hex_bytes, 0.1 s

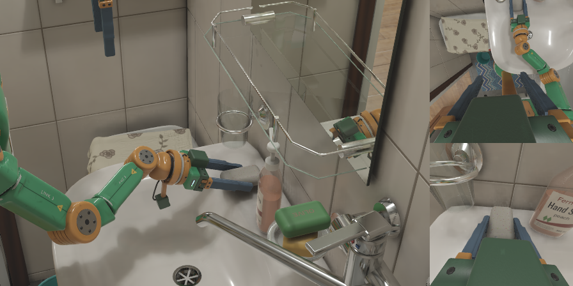R 68 979 1113, 87 40 29, 32 1 -95, 49. L -190 658 1129, 0 100 0, 32 0 -95, 80. Camera 1008, 1 62 78, 100 -1 0

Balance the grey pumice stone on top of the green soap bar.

7B98336EE82F7F97EF8267FA8037FE800800800000
